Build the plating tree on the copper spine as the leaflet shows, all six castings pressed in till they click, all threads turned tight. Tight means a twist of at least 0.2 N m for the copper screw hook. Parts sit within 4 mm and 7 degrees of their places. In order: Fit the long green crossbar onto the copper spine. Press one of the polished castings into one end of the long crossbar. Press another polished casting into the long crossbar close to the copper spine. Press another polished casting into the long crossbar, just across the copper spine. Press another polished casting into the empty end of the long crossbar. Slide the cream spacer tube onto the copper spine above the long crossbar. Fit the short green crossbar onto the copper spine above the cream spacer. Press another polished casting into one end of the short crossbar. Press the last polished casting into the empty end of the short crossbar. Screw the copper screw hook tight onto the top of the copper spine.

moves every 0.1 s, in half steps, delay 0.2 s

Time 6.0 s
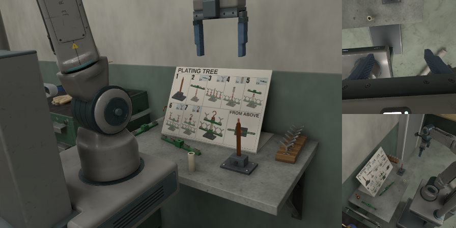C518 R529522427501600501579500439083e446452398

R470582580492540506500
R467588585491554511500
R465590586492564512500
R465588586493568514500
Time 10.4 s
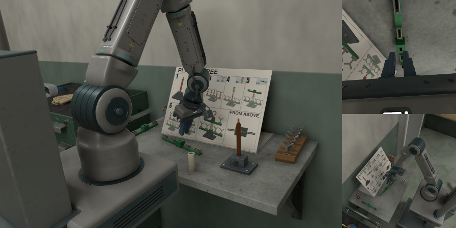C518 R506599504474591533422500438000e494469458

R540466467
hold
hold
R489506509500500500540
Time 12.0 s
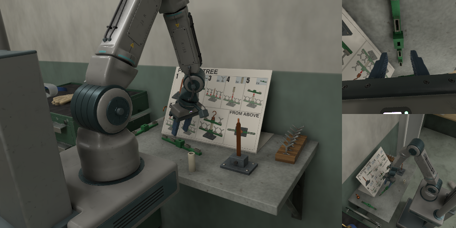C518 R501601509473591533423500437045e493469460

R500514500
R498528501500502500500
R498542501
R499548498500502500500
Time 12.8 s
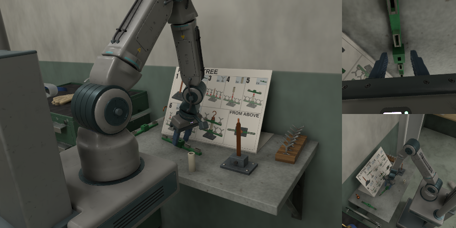C518 R501613509473591533422500438045e501476464

hold
R500498500500500500460
R500498500500500500460
R500500500500500500473
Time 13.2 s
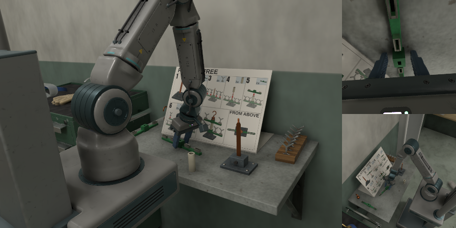C518 R501614509474591533422500438042e503478464

hold
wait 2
R500480500
R505458496
R523434481
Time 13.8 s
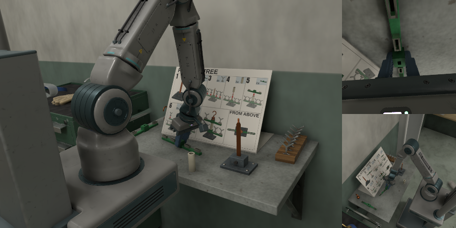C518 R501614509474591533422500438022e503478464

R543422461500498500500
R565416443500494500500
R577420433498490501500
R583424428498488501500
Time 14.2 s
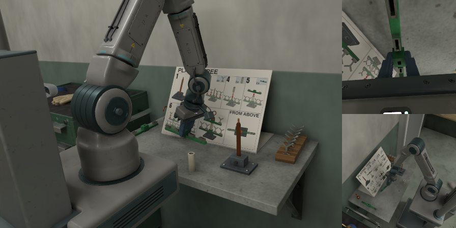C518 R507600504474591533423500437022e496469458

R586428425500488500500
R587430423500486500500
R587432420500486500500
R588438419500486500500
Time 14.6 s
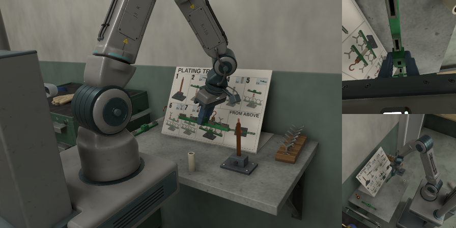C518 R524584488471591530428500431022e492463447

R590444417501488502500
R587456417501488502500
R578468422500488500500
R560484437
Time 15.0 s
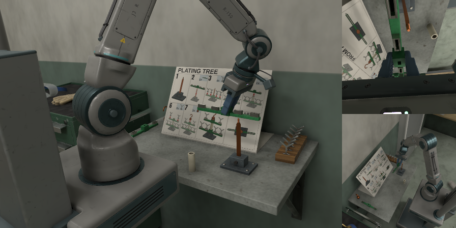C518 R542572471468591527435500424022e495461440

R538496458500496500500
R519500479
hold
hold
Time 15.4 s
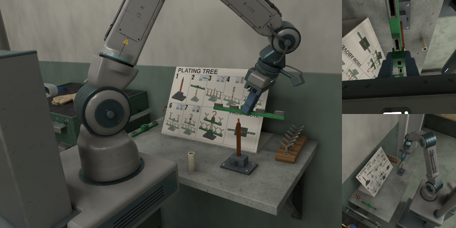C518 R554569459466591526439500421022e502464437

hold
hold
R484502506
R469506510
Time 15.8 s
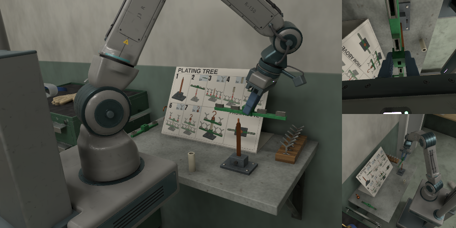C518 R554569459466591526439500421022e503464437

R465510511
R471512509
R484516506
R494518502
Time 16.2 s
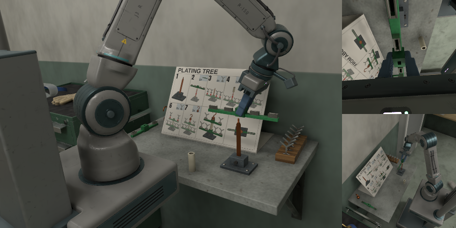C518 R548571461466591526439500421022e500463437

R500518500
R503516500
R500510500
hold
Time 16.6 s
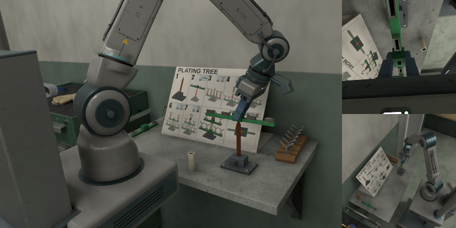C518 R547574461466591526439500421022e501464437

hold
hold
R500514500
R500532500
R500550500
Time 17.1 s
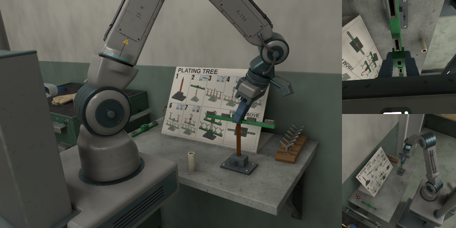C518 R547575461466591526439500421022e501464438

R500560500
R500566500
R500566500
R500564500
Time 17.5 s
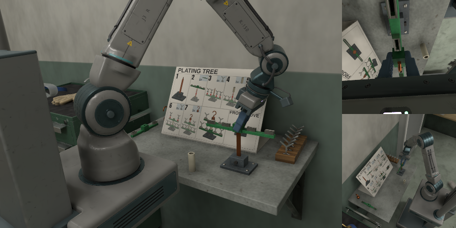C518 R547585461466591526439500421022e507468440

R499560498
R499546498
R498530501
R498520501
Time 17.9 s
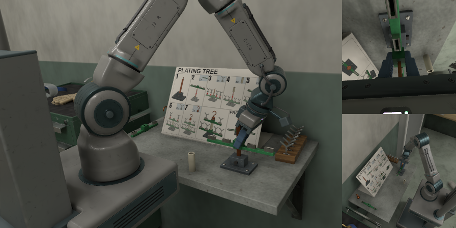C518 R547599461466591526439500421022e515475442

R497516500
R499510498
hold
hold
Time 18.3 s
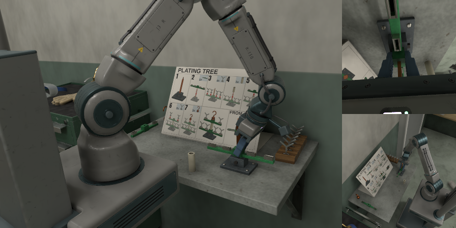C518 R547604461467591526439500421022e518478443

R498502501500500500512
R498498501
R500482500
R502462499
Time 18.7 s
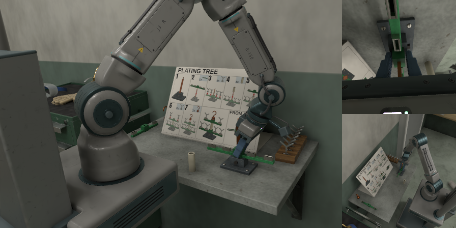C518 R547604461467591526439500421034e518478443

R500446500
R500440500
R503444497499500498500
R509454492496500495500
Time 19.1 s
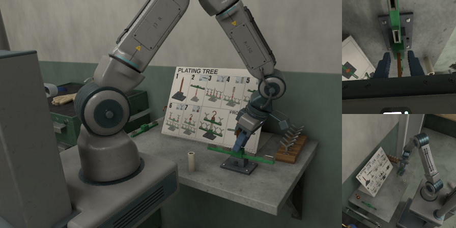C518 R547598461467591526439500421034e514474442

R531472482491498489500
R556492474486496483500
R577508480481496477500
R586516494480496473500
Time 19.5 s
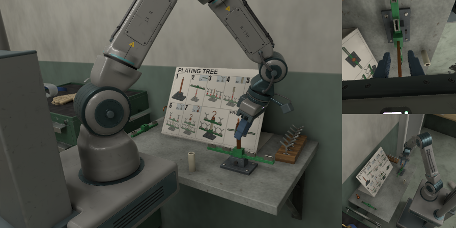C518 R550588459470593523439500420034e508469441

R589518509480496470500
R588518521478496471500
R588518528482496476500
R586518528489498483487
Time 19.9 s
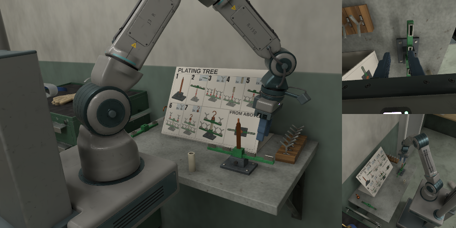C518 R566590458487599509442500419034e510472446

R568522516495498491500
R544522505
R518514500
R506504501
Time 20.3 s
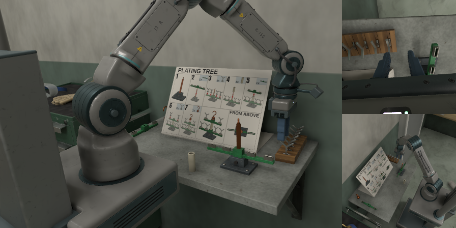C518 R583594463499600500443500418034e515481455

hold
hold
hold
hold
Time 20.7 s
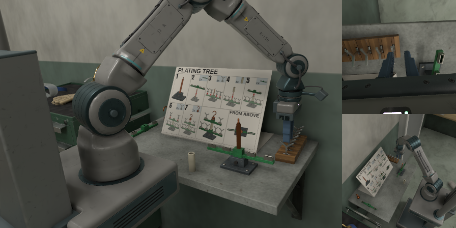C518 R586596463500600500443500418021e517483455

R499500508
R500500516
R505500519
R507500515
R505500509
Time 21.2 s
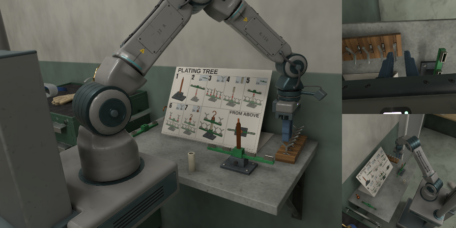C518 R586596465500600500443500418021e517483456

hold
hold
hold
R502512499
R500526500
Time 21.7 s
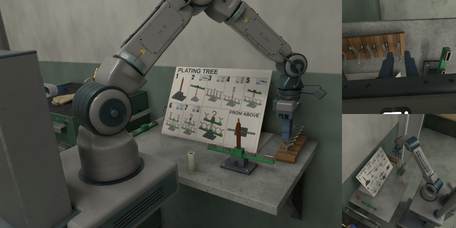C518 R587596467500600500443500418021e517484457

R500538500
R499544498
R499540498499502498500
R500530500
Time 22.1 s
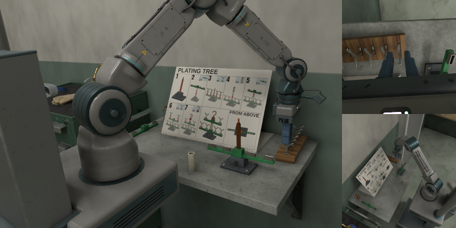C518 R587601467500600500443500418021e519487457

R501516502
hold
hold
R498500501500500500479
